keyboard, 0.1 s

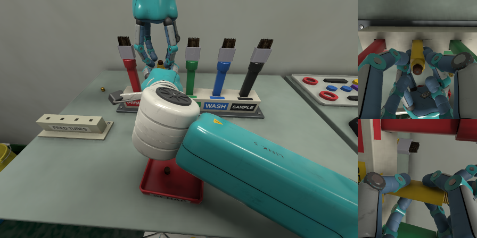R -44 174 312, -13 27 96, 66 -70 28, 28, tips 0 -21 122, 18 0 122, 0 21 122, -19 0 123. L -44 124 316, -1 100 0, 75 0 67, 34, tips 0 24 123, 24 0 123, 0 -23 123, -24 0 123. Base. Head 12 46. Camera 269, 0 72 69, 100 0 0

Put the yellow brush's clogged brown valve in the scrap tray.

R> x15 L> f1 x7 thumb 0 -2 0 index -2 0 0 middle 0 2 0 ring 1 0 0
